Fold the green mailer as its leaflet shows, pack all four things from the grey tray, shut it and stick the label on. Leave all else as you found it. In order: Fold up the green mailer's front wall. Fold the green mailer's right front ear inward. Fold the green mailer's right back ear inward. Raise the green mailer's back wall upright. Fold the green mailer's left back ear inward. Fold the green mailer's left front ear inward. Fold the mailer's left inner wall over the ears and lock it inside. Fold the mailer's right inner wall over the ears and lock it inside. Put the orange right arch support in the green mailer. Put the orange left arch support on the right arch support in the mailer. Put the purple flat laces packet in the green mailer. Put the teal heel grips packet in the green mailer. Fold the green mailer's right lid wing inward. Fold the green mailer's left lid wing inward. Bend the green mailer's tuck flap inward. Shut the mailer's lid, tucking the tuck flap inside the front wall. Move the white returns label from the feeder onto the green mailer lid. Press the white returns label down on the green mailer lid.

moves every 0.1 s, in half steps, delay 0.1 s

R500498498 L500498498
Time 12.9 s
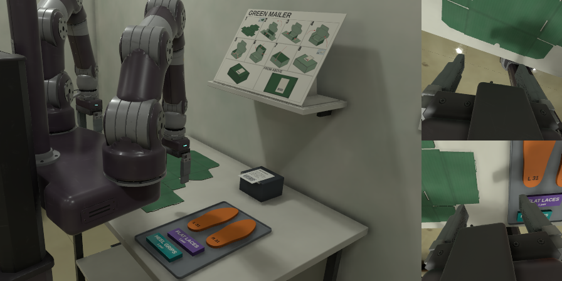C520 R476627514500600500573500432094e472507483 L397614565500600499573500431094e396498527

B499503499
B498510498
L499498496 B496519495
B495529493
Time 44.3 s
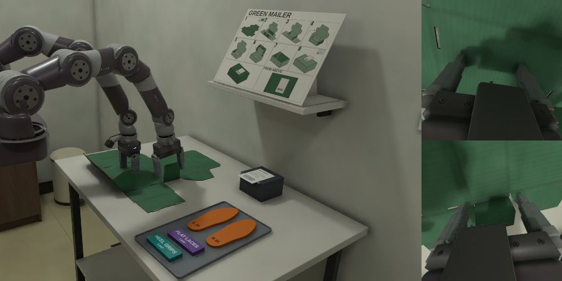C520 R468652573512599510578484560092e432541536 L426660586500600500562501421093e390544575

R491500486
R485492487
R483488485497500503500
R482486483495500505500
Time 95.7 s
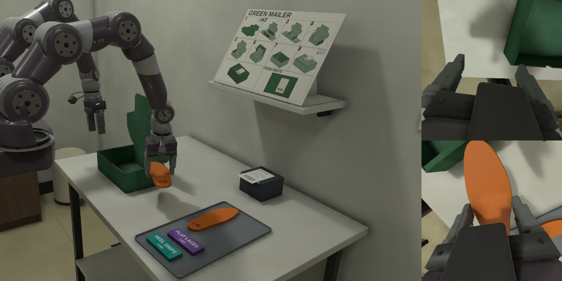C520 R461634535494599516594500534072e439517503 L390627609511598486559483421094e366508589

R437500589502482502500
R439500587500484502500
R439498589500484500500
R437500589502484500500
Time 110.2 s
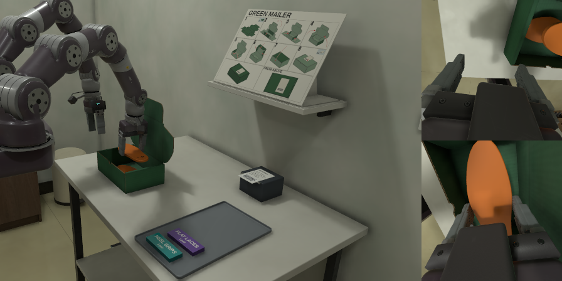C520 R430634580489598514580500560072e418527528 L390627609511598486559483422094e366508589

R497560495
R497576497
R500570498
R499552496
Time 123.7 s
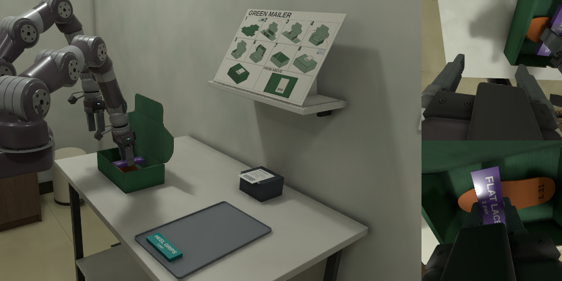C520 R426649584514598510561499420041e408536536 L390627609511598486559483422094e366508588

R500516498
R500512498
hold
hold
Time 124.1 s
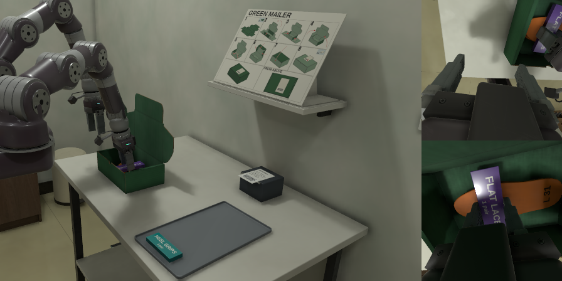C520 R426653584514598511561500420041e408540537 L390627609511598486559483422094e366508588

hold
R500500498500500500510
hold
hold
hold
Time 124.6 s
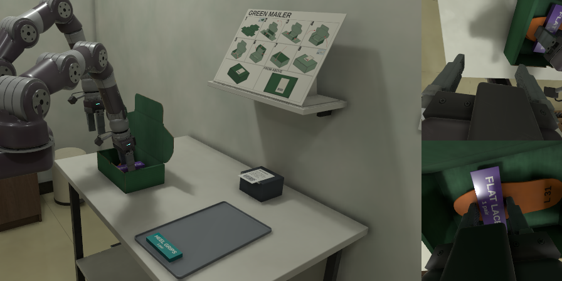C520 R426653584514598511561500420051e408541537 L390627609511598486559483422094e366508588

R499474496
R499432496
R506408489500496500500
R518412472500490500500
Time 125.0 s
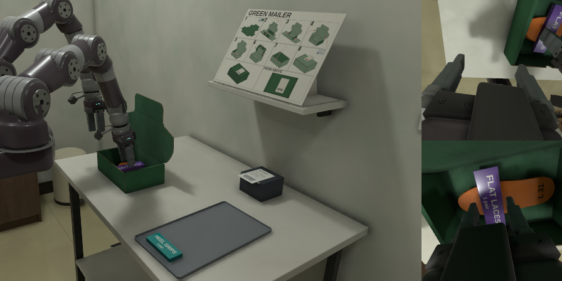C520 R426644584514598511561500421051e408535536 L390627609511598486559483422094e366508588

R534440448498480502500
R550472426498472502500
R557492414498466500497
R558496410500464500500
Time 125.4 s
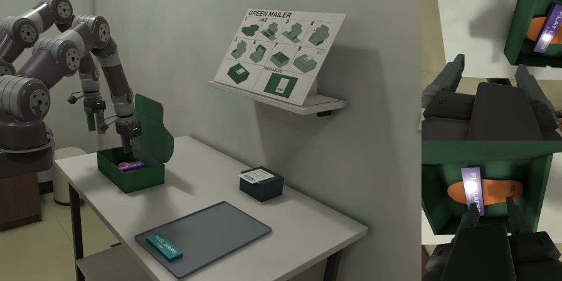C520 R434634572512598513573500432050e413521528 L390627609511598486559482422094e366508588

R558496408500464500500
R558496408500466500500
R557496410498466500500
R557498410498464500500
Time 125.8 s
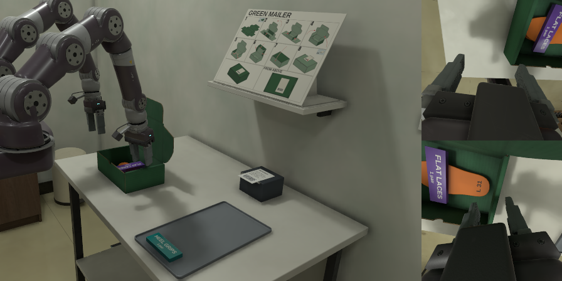C520 R446634554508598516588501453048e424515519 L390627609511598486559483422094e366508588

R554500407500464500500
R547500404500464500500
R539502398500464498500
R535504394500464498500
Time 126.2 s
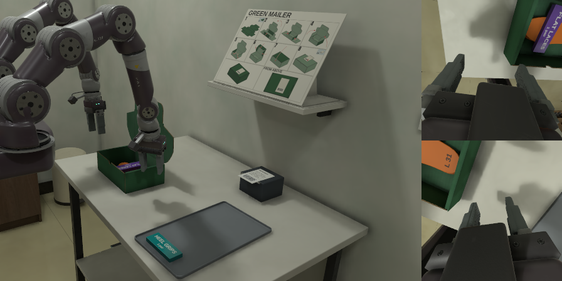C520 R458634534503598517597501477048e435513507 L390627609511598486559483422094e366508589

R530506393500464500500
R529506396500466500500
R529506396500466500500
R528506394498464498500e533504434
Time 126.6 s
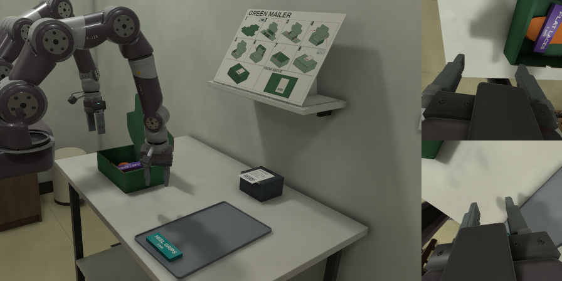C520 R465635512499598518600500502048e441514491 L390627609511598486559483422094e366508589

R527504396498466498500e533504434
R529504396498466500500e531508434
R529506396498466500500e527510433
R530506393498464498500e525512433
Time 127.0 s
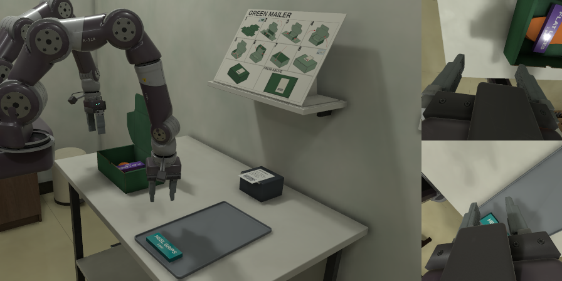C520 R471636491495598517596500527048e447515476 L390627609511598486559483422094e366508589

R529506396498464498500e524516431
R528504394498464500500e523516434
R528504394498466500500
R529506396498466498500
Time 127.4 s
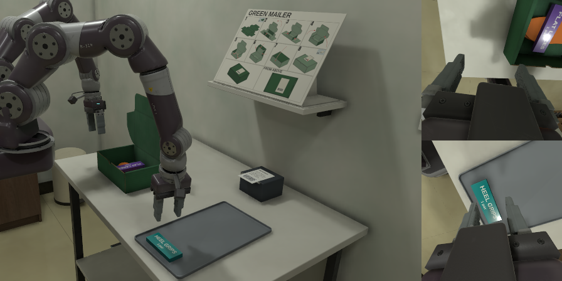C520 R477637469491598516586500550048e452517461 L390627609511598486559483421094e366508589

R523504417498474498500
R513500456498486500500
R503498487
hold
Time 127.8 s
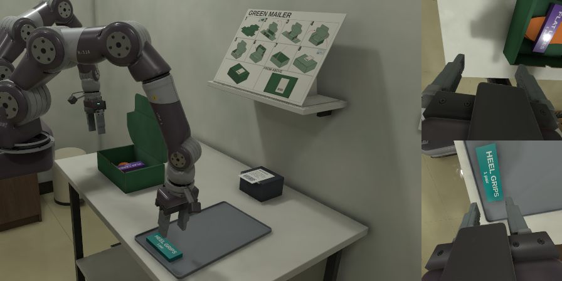C520 R481638455489598514578500563048e454520451 L390627609511599487559483421094e366508589

hold
hold
hold
R497498503
hold
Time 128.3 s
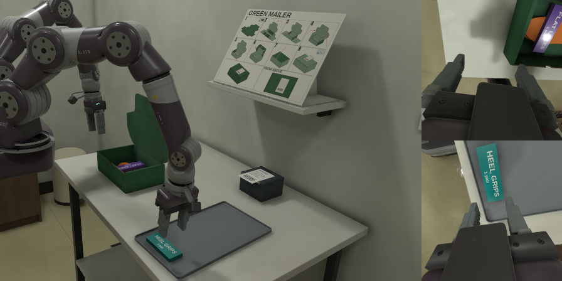C520 R481638455489598514578500563048e454521452 L390627609511598486559483421094e366508589

hold
hold
R489522515
R478544529500498498500
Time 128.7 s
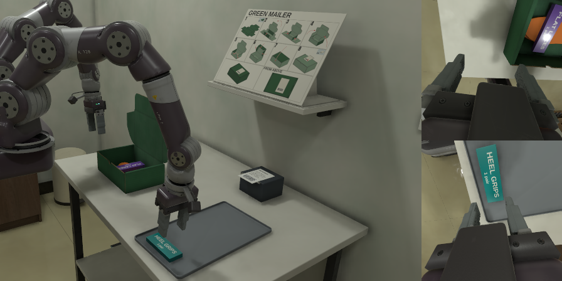C520 R481638456489598513578500563048e454520452 L390627609511598486559483421094e366508589

R473552536
R475550536
R483542524502498500500
R490534512
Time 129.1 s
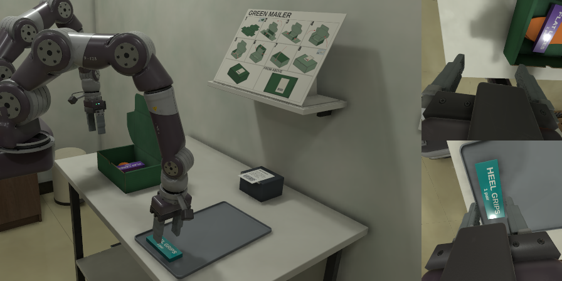C520 R476648463489599513577500564048e457527456 L390627609511598486559483421094e366508589

R497528503
R498524500
R498520498
R498520498
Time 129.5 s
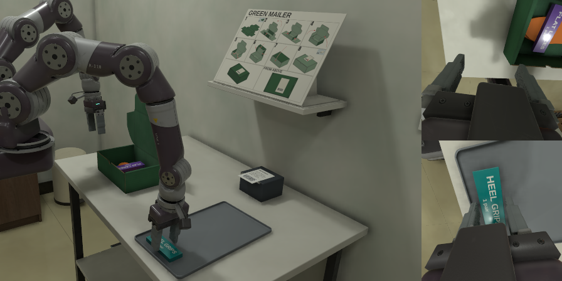C520 R475655464489598514577500564048e458533457 L390627609511598487559483421094e366508589

hold
R500502500
hold
R498500500500500500497
hold
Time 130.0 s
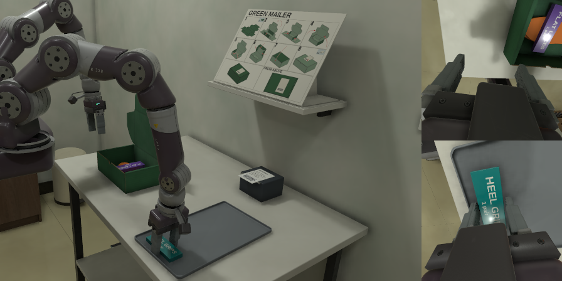C520 R475658464489598514577500564048e459536457 L390627609511598486559483421094e366508589

R498498498500500500497
R498498498500500500497
R498498498500500500497
R498498500500500500497
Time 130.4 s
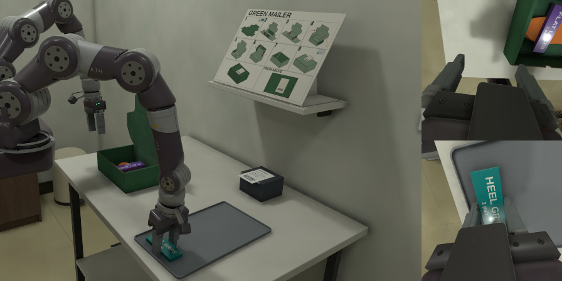C520 R475658464489598514577500564042e459535457 L390627609511598486559483421094e366508589

hold
R498498500500500500497
hold
R500498498500500500497
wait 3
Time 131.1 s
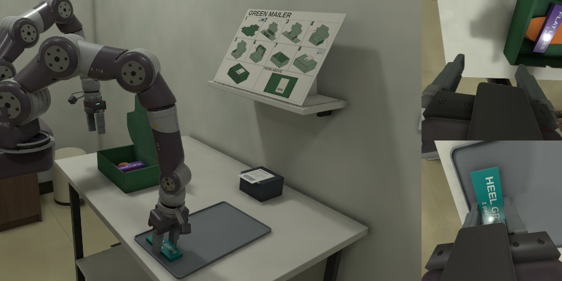C520 R475658464489598514577500564041e459536457 L390627609511598486559483421094e366508589

R498478500
R498454500
R497426507500504498500
R493412516500510500500
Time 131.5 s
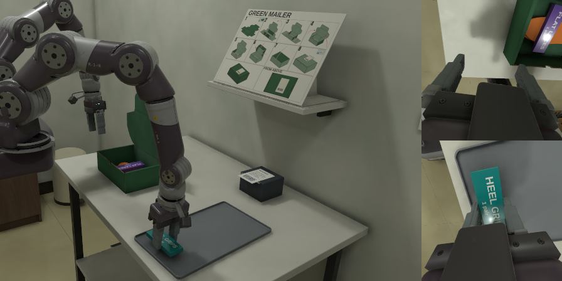C520 R475652464489598514577500564041e458531457 L390627609511599486559483421094e366508589

R490432539500520500500
R488464560500530502500
R486486568500536502500
R488490570500538500500
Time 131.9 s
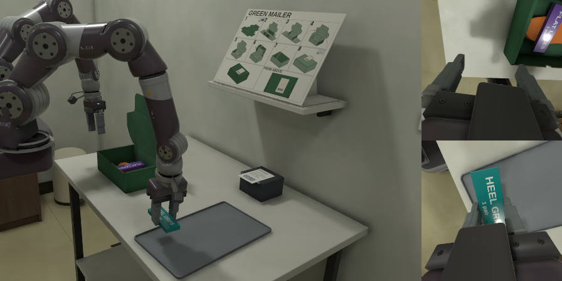C520 R474640474492599515587500550041e452520462 L390627609511598486559483421094e366508589

R486492570502538500500
R486492570502538500500
R486492570502538502500
R486490570500538502500
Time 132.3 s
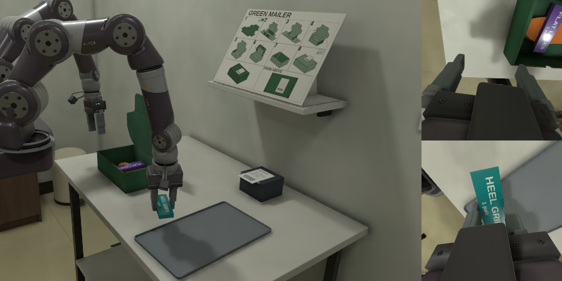C520 R471639488496599516597500524041e450517472 L390627609511599487559483421094e366508589

R486490570500538500500
R486492570502538500500
R486492570502538500500
R486490570502538500500
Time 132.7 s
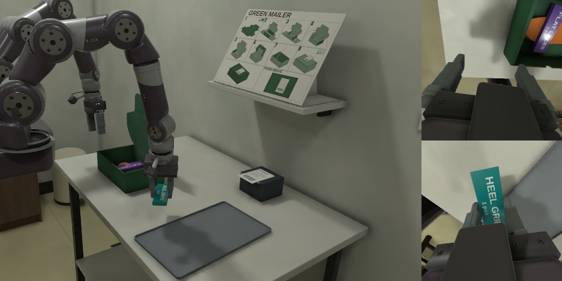C520 R469637503501599517600500497041e446515482 L390627609511598486559483421094e366508589

R488490568502538500500
R488492568500538502500
R486492568500538502500
R486492568502536500500
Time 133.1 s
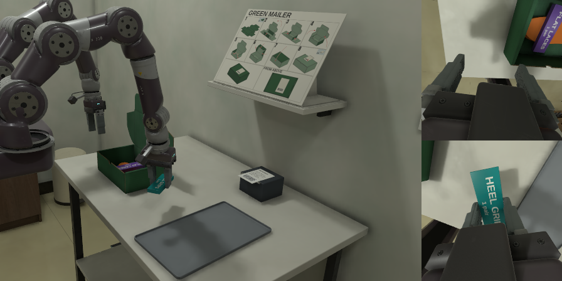C520 R466636518505599516595500469041e443514493 L390627609511598487559483421094e366508589

R483492573502536500500
R475492575500536500500
R465494575500532500500
R461496574502528500500
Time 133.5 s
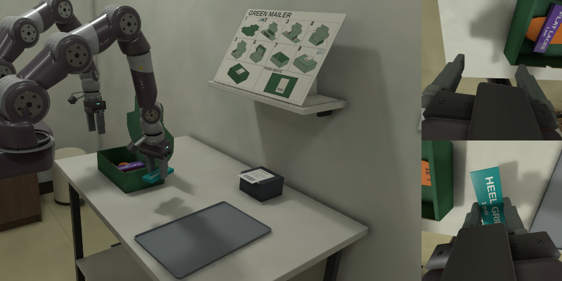C520 R461635533509599514584500446041e439513506 L390627609511598487559483421094e366508589

R455496577502524500500
R446496581500522500500
R440498584500522500500
R438500585502522500500
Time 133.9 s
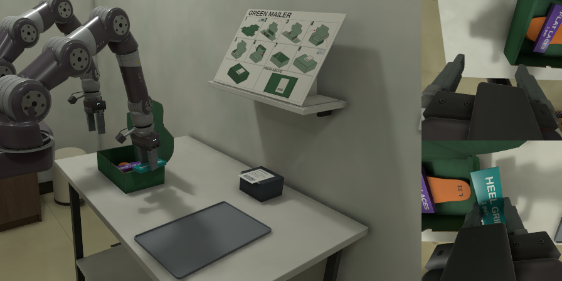C520 R451634550512599512574500433041e429514516 L390627609511598486559483421094e366508589

R436500585502522500500
R438500583502522500500
R450498564502518500500
R476498530
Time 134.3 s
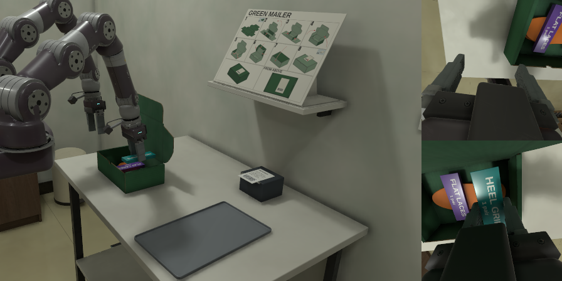C520 R438635568514598510563499422041e417519526 L390627609511598486559483421094e366508589

hold
hold
hold
hold
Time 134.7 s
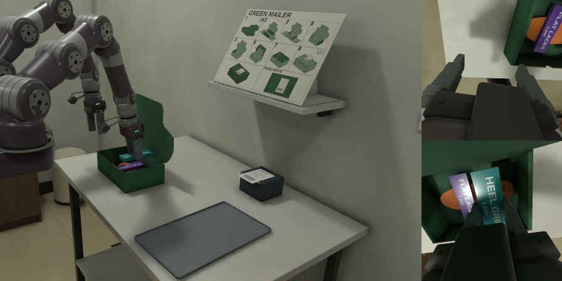C520 R436635571514598511561500421041e415520528 L390627609511598486559483421094e366508588

hold
R501498496
hold
hold
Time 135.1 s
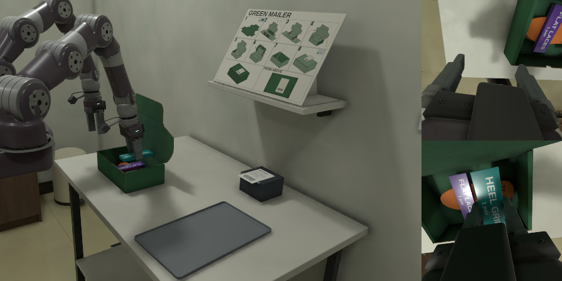C520 R436635570514598511561500421041e415520528 L390627609511598486559483422094e366508589

hold
hold
R500528498
R500558498
R500570498
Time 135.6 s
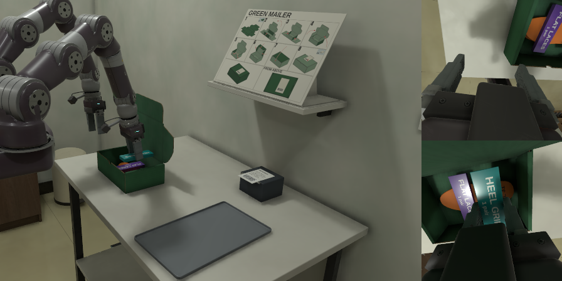C520 R437637570514598511561500421041e415522528 L390627609511598486559483421094e366508589

R500562498
R500542498
R499524496
R500514498
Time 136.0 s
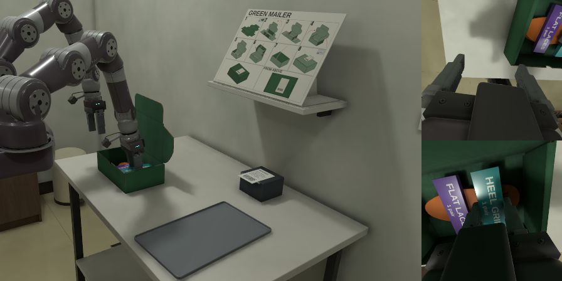C520 R437650570514599510561500421041e417532532 L390627609511598486559483422094e366508588

R500512498
R500506498
hold
hold
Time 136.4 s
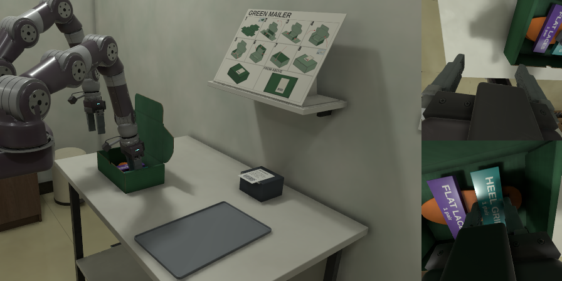C520 R437653570514598511561500421041e417535533 L390627609511598486559483422094e366508588

R499498496500500500512
hold
hold
hold
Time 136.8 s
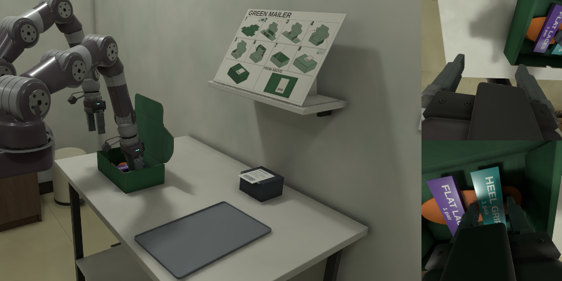C520 R437653570514598510561500421053e417535533 L390627609511598486559483422094e366508588

R500492498
R500458498
R501422496500500500504
R510410488500496502500
R522418477501488504509
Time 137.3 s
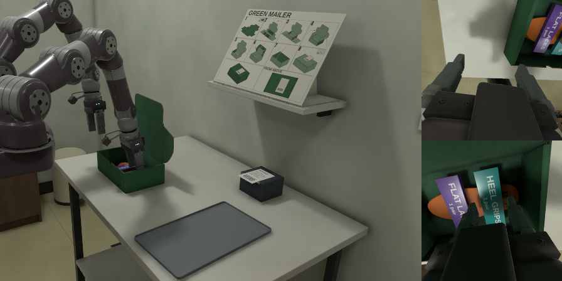C520 R437645570514598511561500421057e416528531 L390627609511598486559483422094e366508589

R538444459502478508500
R552468446500472510509
R561478440501468512500
R560480438501466512510
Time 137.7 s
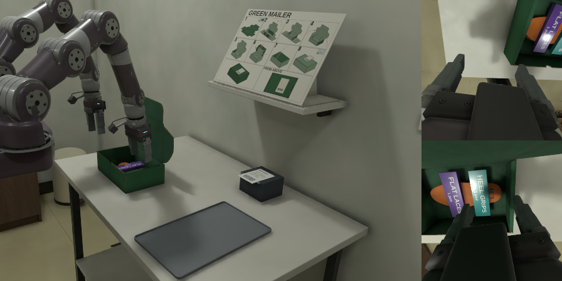C520 R444632563508599513571504430075e422517522 L390627609511598486559482422094e366508589

R558480438501466512500
R558480438502466510509
R560478438502466510500
R555480441500468510500
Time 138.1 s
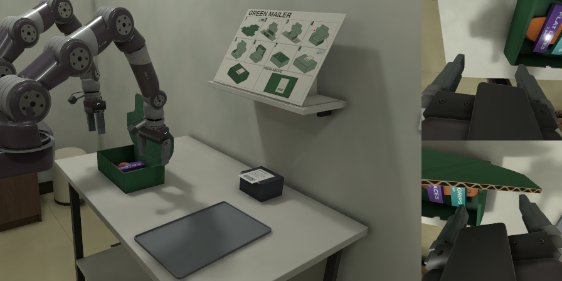C520 R457628551496599515585511449094e434514512 L390627609511598486559483422094e366508589

R535488464499480506500
R511496485
hold
hold
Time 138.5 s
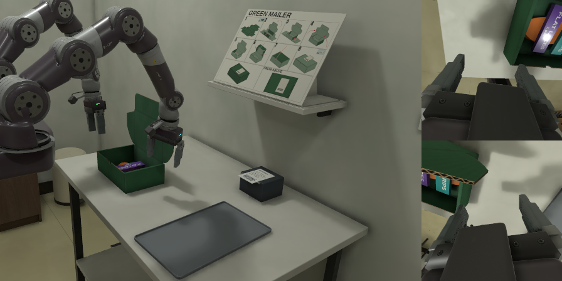C520 R465626543489598514591516462094e440514506 L390627609511598486559483422094e366508589

hold
B500501500
B497509500
R500498498 B491523500
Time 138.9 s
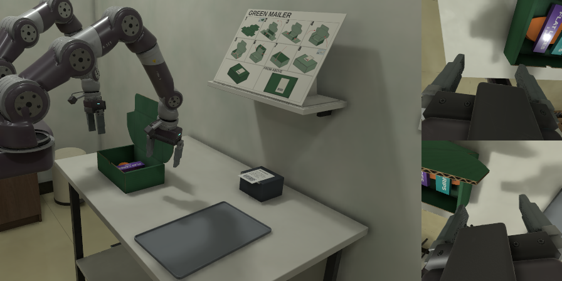C520 R464626543489598514591515462094e440514506 L390627609511598486559483421094e366508589

B486537500
B483544500
B484542500
B487533500
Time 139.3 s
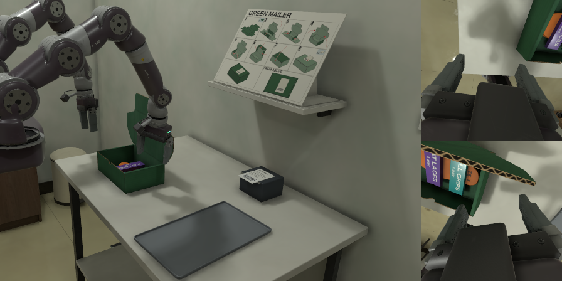C520 R452626550489598514591515462094e428513514 L378627616511598487559483421094e353508596

B493518500
hold
hold
hold
